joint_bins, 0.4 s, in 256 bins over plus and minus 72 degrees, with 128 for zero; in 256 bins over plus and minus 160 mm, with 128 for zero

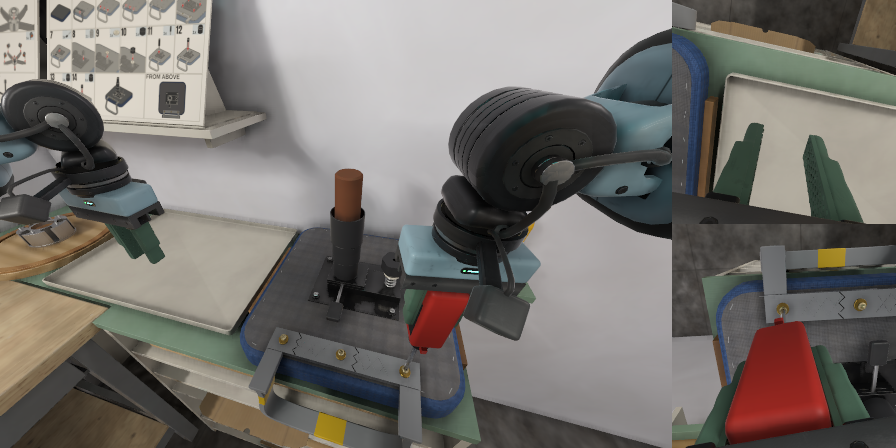R joints 150 37 -101 125 -60 82 -92, 350 -119 233, 3 3 -100, 7 100 3, 42. L joints 144 57 -105 104 -71 98 -149, 463 318 234, -1 1 -100, 26 96 0, 32. Torso joints 438. Base. Head 0 35. Camera 183 0 487, 82 0 -57, 0 -100 0

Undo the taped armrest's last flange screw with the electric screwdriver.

128 128 128 128 128 128 128 74 128 128 128 128 128 128 128 74 128 128 128 128 128 128
